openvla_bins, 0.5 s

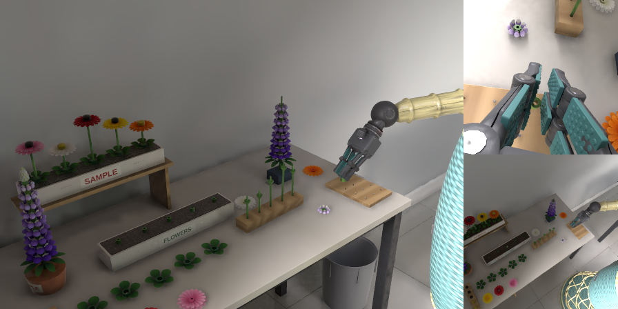R 362 56 1637, -58 81 -2, -54 -37 76, 12. Camera 863, -2 -89 -45

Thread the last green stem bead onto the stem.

89 52 109 128 135 131 21
